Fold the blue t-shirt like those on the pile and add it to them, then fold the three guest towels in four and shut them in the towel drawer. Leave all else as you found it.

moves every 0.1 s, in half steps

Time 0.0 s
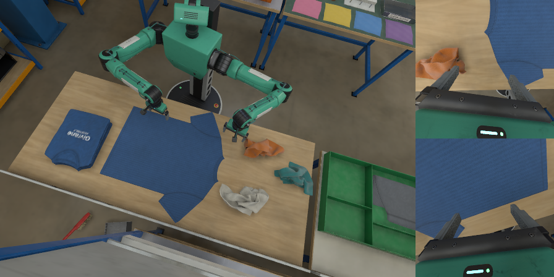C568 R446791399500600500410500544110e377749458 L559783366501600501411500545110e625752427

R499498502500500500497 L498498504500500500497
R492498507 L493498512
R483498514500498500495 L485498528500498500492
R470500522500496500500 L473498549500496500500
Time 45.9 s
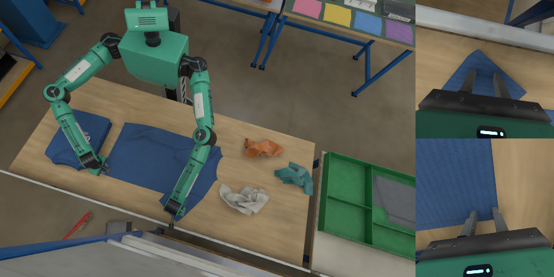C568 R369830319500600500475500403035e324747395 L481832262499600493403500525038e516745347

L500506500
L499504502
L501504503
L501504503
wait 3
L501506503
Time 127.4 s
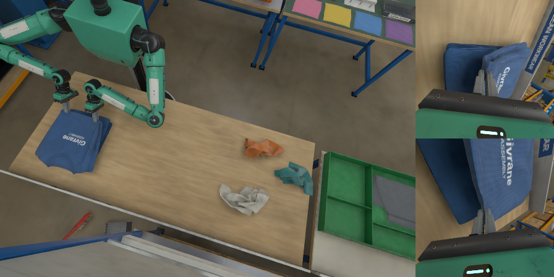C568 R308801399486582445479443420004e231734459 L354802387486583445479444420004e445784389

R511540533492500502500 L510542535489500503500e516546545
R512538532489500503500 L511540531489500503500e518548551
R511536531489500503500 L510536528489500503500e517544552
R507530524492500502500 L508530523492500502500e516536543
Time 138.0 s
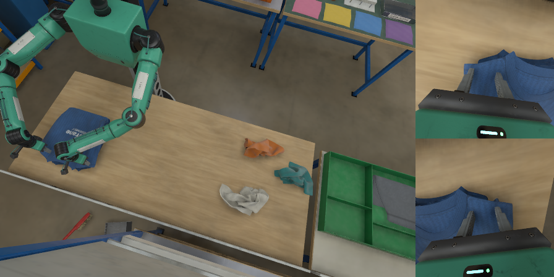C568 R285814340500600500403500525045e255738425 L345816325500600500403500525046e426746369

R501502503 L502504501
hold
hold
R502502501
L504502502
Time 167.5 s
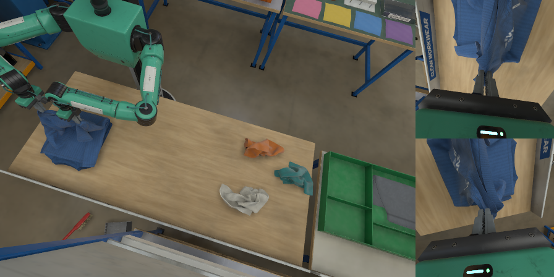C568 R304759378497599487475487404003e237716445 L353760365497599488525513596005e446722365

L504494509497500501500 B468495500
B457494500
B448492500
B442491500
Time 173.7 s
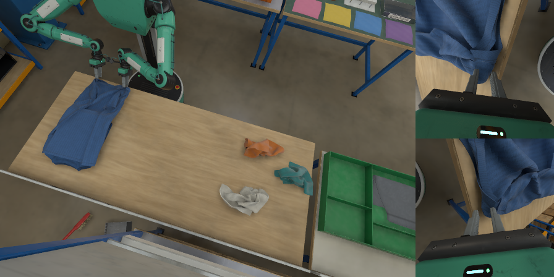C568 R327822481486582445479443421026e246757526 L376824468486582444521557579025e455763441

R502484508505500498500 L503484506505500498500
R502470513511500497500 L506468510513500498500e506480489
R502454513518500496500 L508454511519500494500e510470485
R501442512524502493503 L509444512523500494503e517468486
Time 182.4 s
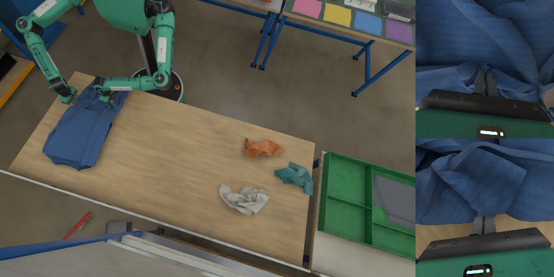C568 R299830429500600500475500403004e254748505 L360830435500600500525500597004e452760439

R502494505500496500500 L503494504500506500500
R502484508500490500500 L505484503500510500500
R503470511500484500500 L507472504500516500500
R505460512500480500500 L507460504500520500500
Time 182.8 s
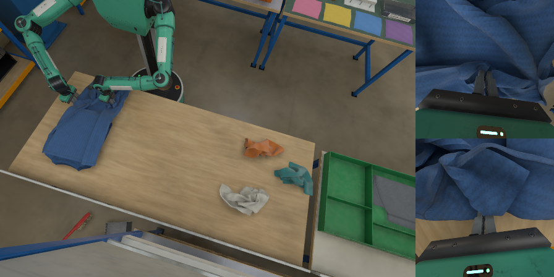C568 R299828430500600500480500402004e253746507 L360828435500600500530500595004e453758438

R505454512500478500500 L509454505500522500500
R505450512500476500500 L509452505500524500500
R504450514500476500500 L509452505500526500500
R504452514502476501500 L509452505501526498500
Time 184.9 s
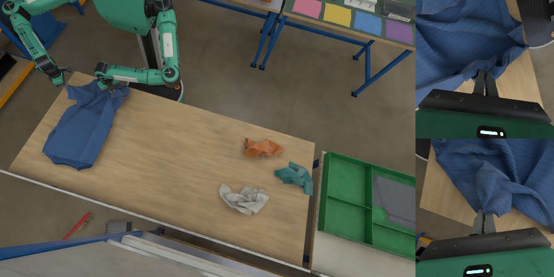C568 R298801442506600497537495407004e242733518 L370801436493600500578505563004e467743434

R481480535494468490500 L539480499501532510500
R480486537496468491500 L541484500499532511500
R481490535496470491500 L543488500501532512500
R479494534494470490500 L545494501501532512500
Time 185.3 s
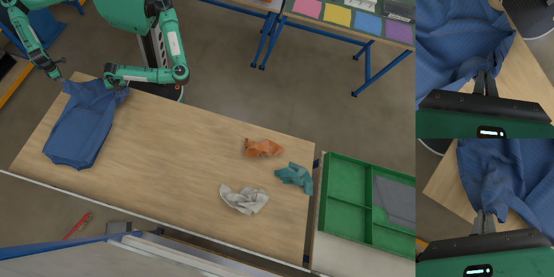C568 R293798450515599496559487421004e237732529 L380797436485599504591513540004e480741437

R478500536492470489500 L545500501500530513500
R477506538489472487500 L546506502498528517500
R476514540487472486500 L550514504497528519500
R474518540487472486500 L550520504497528519500
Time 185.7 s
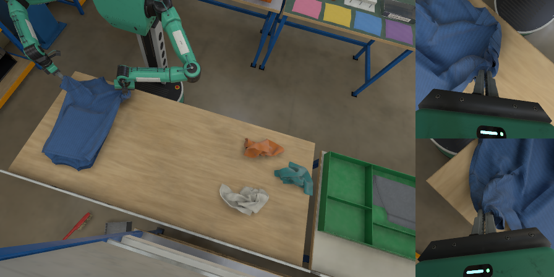C568 R287800458526596492573475437004e233732542 L390799436473596506595525520004e495742443

R473524538488474484500 L549524502497528519500
R470528534488474484500 L550528500497528519500
R470532529488474484500 L551532498496526520500
R472532526486476483500 L548532496495522522500
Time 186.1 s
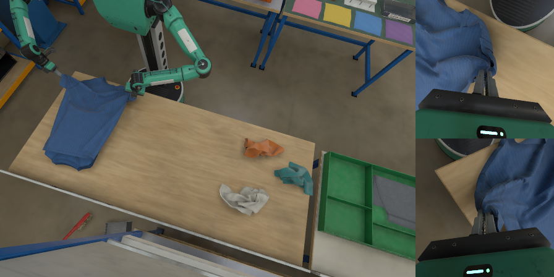C568 R281807465539591490580461455004e231732554 L400806436461592510592539500004e509743453

R474532522484480482500 L544534494495520522500
R474532518485484485500e499502518 L540534494496518520500
R480528512488488489500 L530528496498514517500
R486520509491492491500 L521520495498510512500e516498516
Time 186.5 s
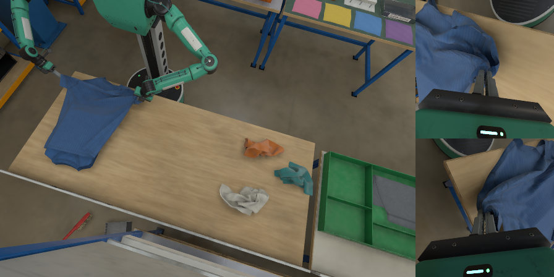C568 R276814468550586486580448468004e231733560 L408813434450586513585551489004e519745462

R494510506496494495500 L512510499
R498502504
hold
hold
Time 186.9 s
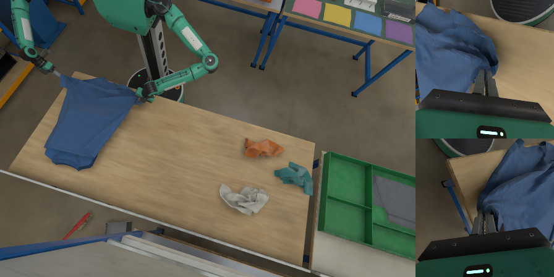C568 R275815468551585486580447471004e231733560 L409814434449585513584553487004e520744463

hold
hold
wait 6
R500484496501500498500 L501486494
R499470488501502498500 L503472486501498503500
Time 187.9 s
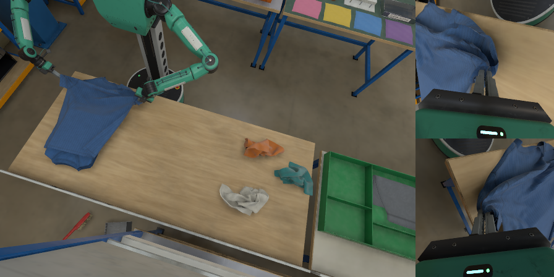C568 R275812467552584486579447470004e231733560 L408812433449585513584553488004e520744463

R497454480503504499500 L502456479504498502500
R497444476504504497500 L502444471504496502500
R497436469503504495500 L502438467504496502500
R496432466503506495500 L503432465505494503500
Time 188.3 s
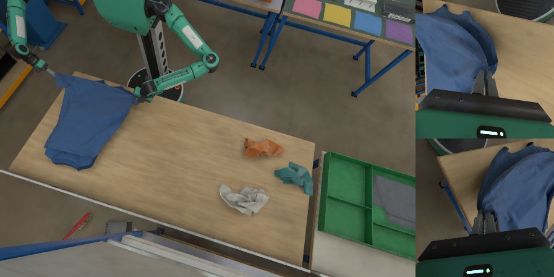C568 R274802462553584487577446466004e231731558 L409802427448584514584554491004e520741462

R497428467502506496500 L502432467505494503500
R499428468502506496500 L503430465504494502500
R497430467503506495500 L503430465503496504500e493478487
R496430466505506496500 L506432464505496503500e492474485
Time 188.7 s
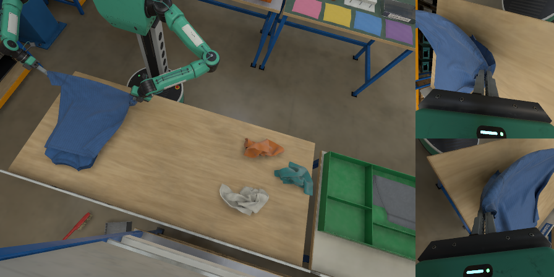C568 R273785454555582486573444461004e231729553 L409785418445582514583556498004e519736459

R497430467504506497500e502484467 L504430463505494503500e491482486
R497430467502506496500e503482465 L503430465505494503500e488484484
R498428465502506496500e504484463 L505430466505494503500
R500432466503504495500 L507432465504494502500
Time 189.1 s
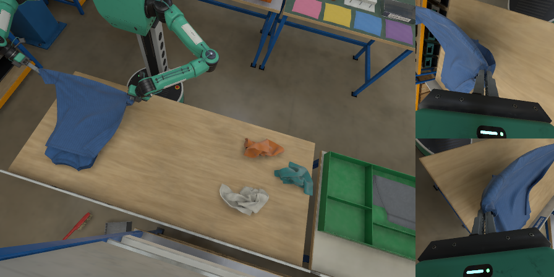C568 R272770446556581485570443456004e232726547 L410771410443581515582557504004e517731456

R500432466503504495500 L506432464504494502500
R500430466504506497500 L506430464505494503500
R500430466504506497500 L506432464505496503500
R502432467502506496500 L507432465504496502500
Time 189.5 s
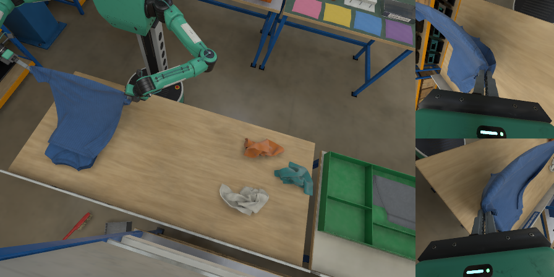C568 R272756438558580485566443452004e233723539 L411756401442580516581558509004e514728453

R501436469502506496500e510480456 L505434469504494502500
R500440470502506496500e510476460 L506440472504494502500
R503452477502504496500 L505452478504496502500
R502466483 L504464484e484482487
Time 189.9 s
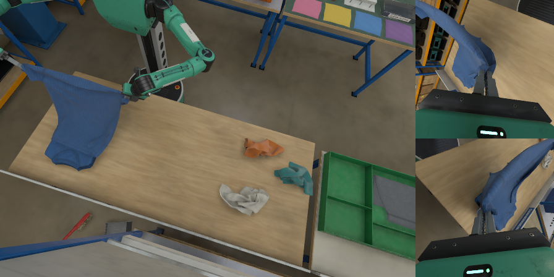C568 R272745431560579484563442449004e235719532 L412745395440579516580558514004e510724450

R501482494 L502480492500498500500
R500492500500502500500 L501492498500498500500
hold
R501496503500500500500
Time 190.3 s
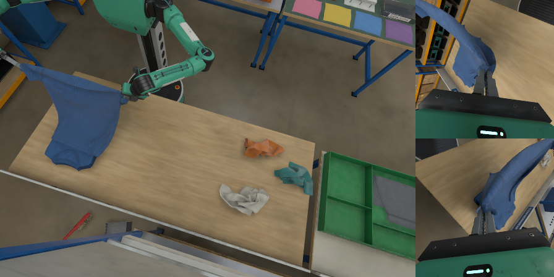C568 R272743431560579484563442448004e235718530 L412743394440579515580558514004e510722449

R501498503
hold
hold
R501496503
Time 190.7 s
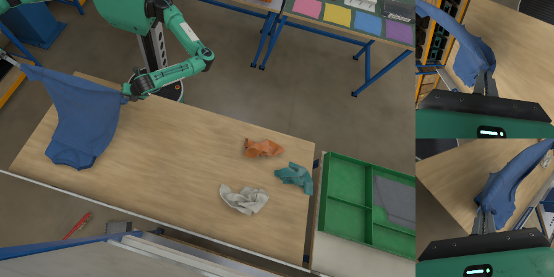C568 R272743431560579484563442448004e235718530 L412743394440579515580558514004e510722449

R497492501501500498500 L504492500502500501500
R492484498 L509484496501500503500
R487476495500502496500 L513476489502498505500
R483470493499502493500 L516470484503498506500
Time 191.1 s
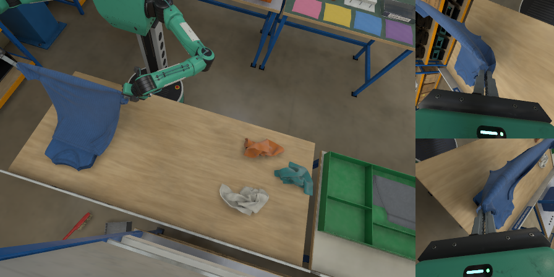C568 R270741430561578484562441448004e236718529 L414741392439578516579559515004e510722449

R481466492499502493500 L517466482504498505500
R481468492501502494500 L516466484504498505500
R485474494500502496500 L514472487502498505500
R490480497499502497500 L511482492501498503500
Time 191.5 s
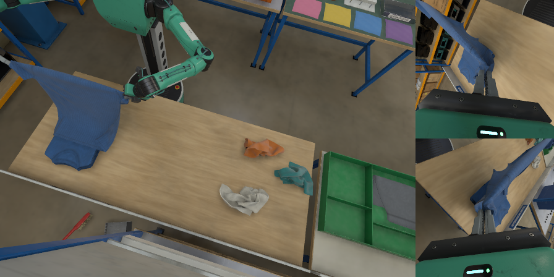C568 R266735427564575484558438447004e237716526 L417734388436575517577562518004e509720448

R496488500 L508490498
hold
hold
hold
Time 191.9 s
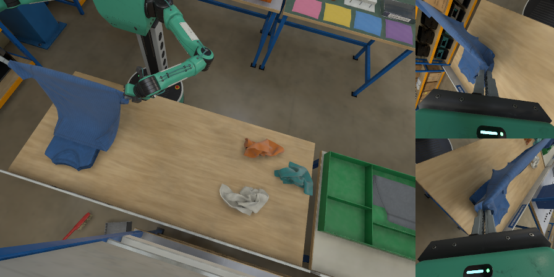C568 R266733427565574483557438447004e237716526 L417733388436575517576562519004e508720448

R500496504 L501496503
R500490504 L501490503e496492498
R499482502e504482493 L503482504e496482498
R501472503e504472493 L504472502e496474498
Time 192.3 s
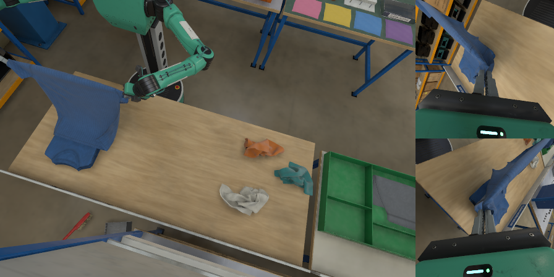C568 R266731427565574483557438446004e237714526 L417731388436575517576562519004e509718448

R500464504e504468493 L504464502e493468496
R500456504e502462492 L503458504e495464497
R501450503e503454490 L501448503e495454497
R501446503e503452490 L504444502e493452496
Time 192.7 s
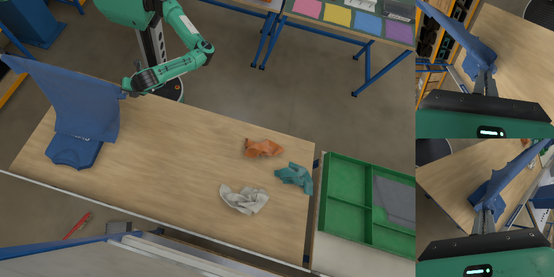C568 R266721427565574483557438446004e237706526 L417721388436575517576562519004e508710448

R501448503e503454490 L504448502e493454496
R500450504e503454490 L503452504e495456497
R500454504e503454490 L501454503e495456497
R498452504e504454493 L501450503e493456496
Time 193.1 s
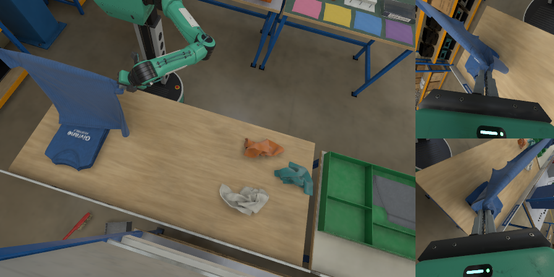C568 R266712427565574483557438446004e237695526 L417712388436575517576562519004e508699448

R499456502e502458492 L503454504e495458497
R501456503e502458492 L504456502e496456498
R501454503e504456493 L504456502e495456497
R500448504e504454493 L504450502e495456497
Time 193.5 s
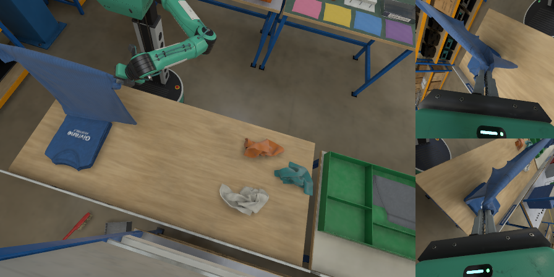C568 R266701427565574483557438446004e237686526 L417701388436575517576562519004e508690448

R500456504e503460490 L503456504e495462497
R500460504e503462490 L503458504e495462497
R501456503e503458490 L501458503e495458497
R501452503e503454490 L502452501e495454497
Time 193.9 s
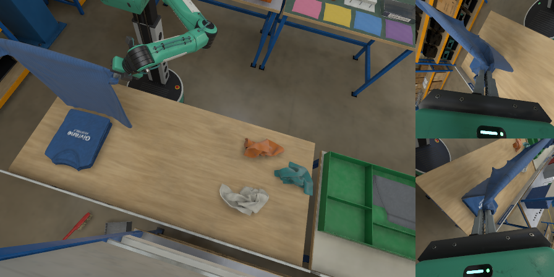C568 R266692427565574483557438446004e237677526 L417692388436575517576562519004e508680448

R501454503e504454493 L504454502e495456497
R500454504e504456493 L503454504e493456496
R500452504e503456490 L503452504e495456497
R500452504e503456490 L503452504e493456496
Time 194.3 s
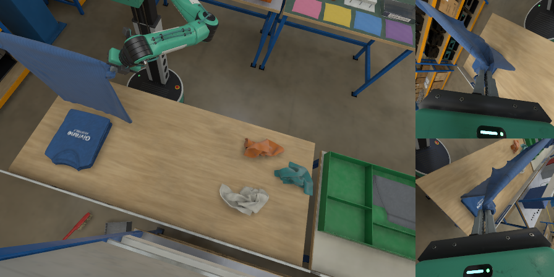C568 R266682427565574483557438446004e237667526 L417682388436575517576562519004e508670448

R501454503e503456490 L503454504e495456497
R501456503e502456492 L502456501e495456497
R500460504e503456495 L502460501e495458497
R500468504e503464495 L503468504e495466497
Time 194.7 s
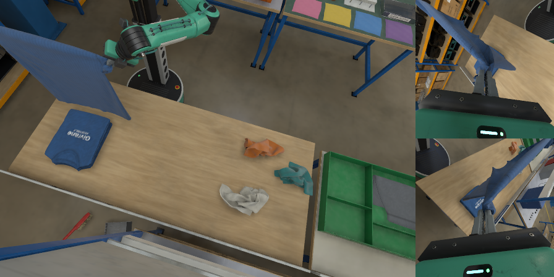C568 R266674427565574483557438446004e237657526 L417674387436575517576562519004e508661448

R501478503e503478490 L503478504e496480498
Re504492488 Le496490498
hold
R499494502
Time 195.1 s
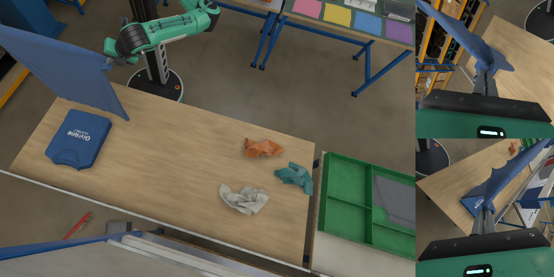C568 R266672427565574483557438446004e237654526 L417672388436575517576562519004e509658448

hold
L503494504
hold
hold
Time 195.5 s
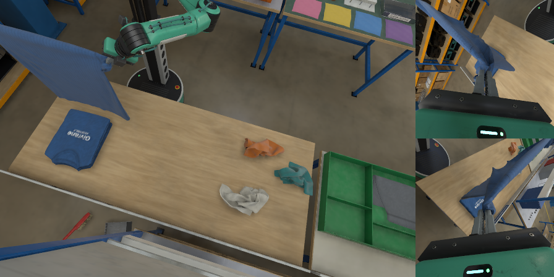C568 R266672427565574483557438446004e237654526 L417672388436575517576562519004e509658448

hold
hold
hold
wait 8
B501504500
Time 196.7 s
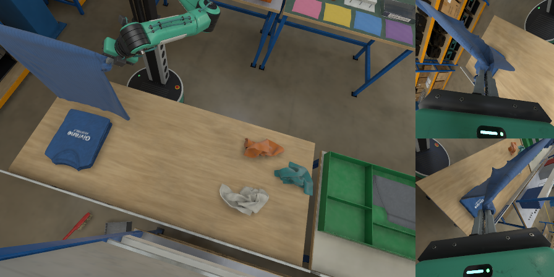C568 R266672427565574483557438446004e237654526 L417672388436575517576562519004e509658448

B504512500
B507520500
L512500495501500503500 B509528501
L514502496 B512535501
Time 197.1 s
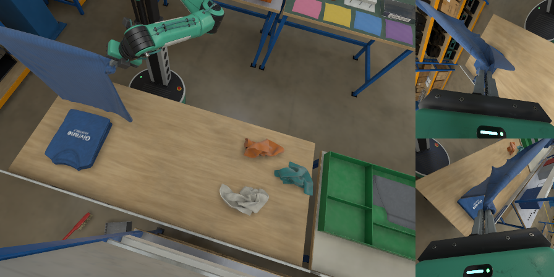C568 R272672423565574483557438447004e244654521 L423671383436575517576562519004e516658444

R509496500 L512500499 B514542501
B516549501
B518554501
B520558501
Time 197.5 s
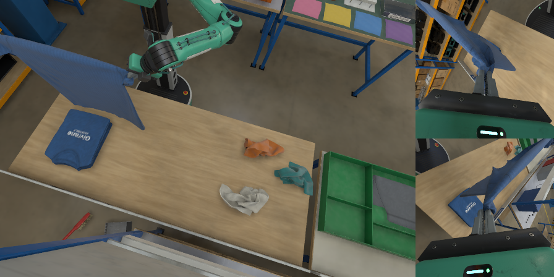C568 R291672410565574483557438447004e262654509 L443671371435574517576562519004e534658432

B521562501
B521565501
B522566502
B522566502
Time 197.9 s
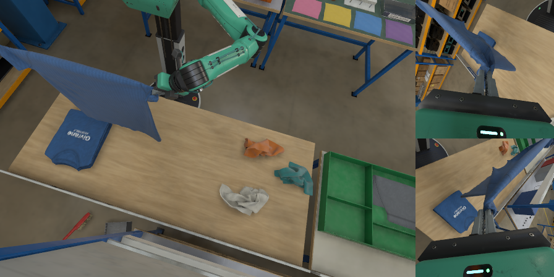C568 R313672395565574484558438447004e287654492 L465672357435574517576562520004e559658416

B522566501
B521564501
B521561502
B519558501
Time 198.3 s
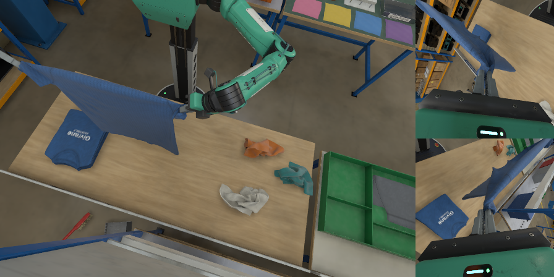C568 R342671376565574484558438447004e312654475 L494672338435574516576562520004e584658400

B518553501
B516547501
B514541501
B511534501
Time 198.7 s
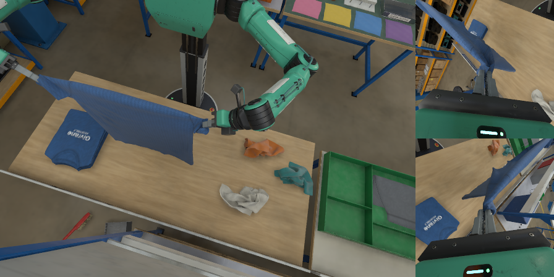C568 R360671364565575484558438447004e330654462 L512672327435574516576562520004e604658388

B509526501
B506518500
B503510500
hold
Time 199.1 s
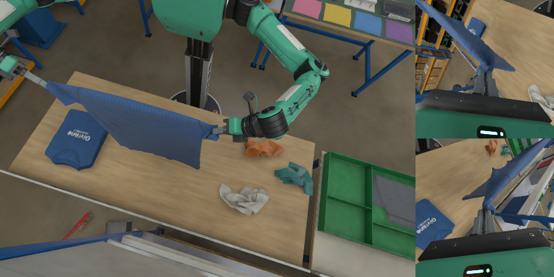C568 R369671358565575484558438447004e338654457 L521672321435574516576562520004e611658384

hold
hold
hold
hold
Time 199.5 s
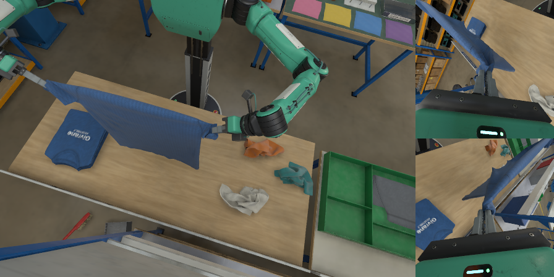C568 R368672359565574484558438447004e338654457 L520671322435574516576562520004e611658384

hold
hold
hold
hold
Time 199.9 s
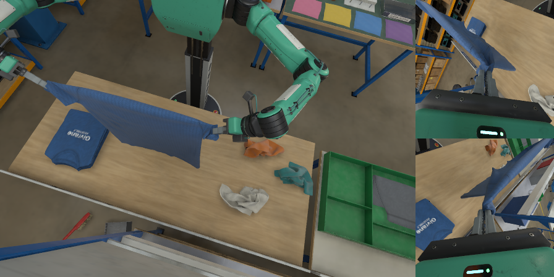C568 R368672358565574484558438447004e338654457 L521672321435574516576562520004e611658384

hold
R501498503 L501498503
hold
hold
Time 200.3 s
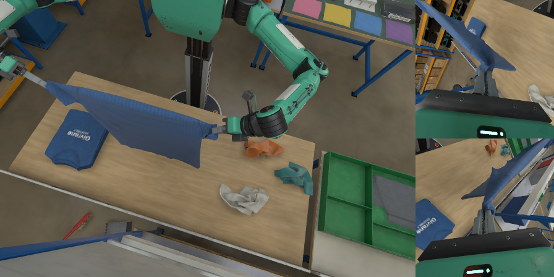C568 R368672358565574484558438447004e338654457 L520672321435574516576562520004e611658384

hold
hold
hold
hold
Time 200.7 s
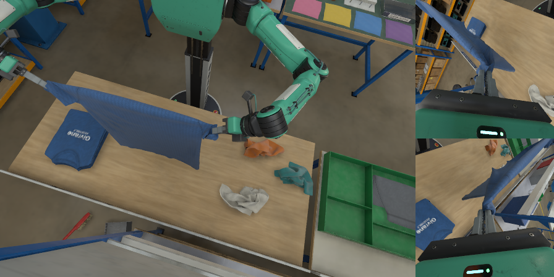C568 R368672358565574484558438447004e338654457 L520672321435574516576562520004e611658384

hold
hold
hold
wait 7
R501502503 L503502504
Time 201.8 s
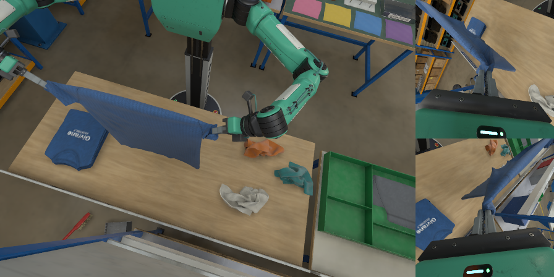C568 R368672358565574484558438447004e338654457 L520672321435574516576562520004e611658384

R500512504e505516491 L503512504e495516497
R500526504e505530491 L503526504e494532494
R501540503e505544491 L502540501e492544493
R501548503e505548491 L502548501e494548494
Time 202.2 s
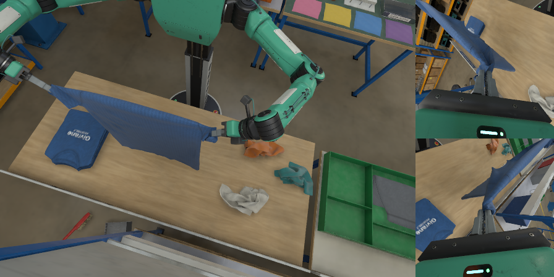C568 R368678358565574484558438447004e338660457 L520678321435574516576562520004e611664384

R501556503e504552493 L502556501e495552497
R500542504e504542493 L503544504e496542495
R500536504e504538493 L502536505e494538494
R500538504e505542491 L504538505e494544494
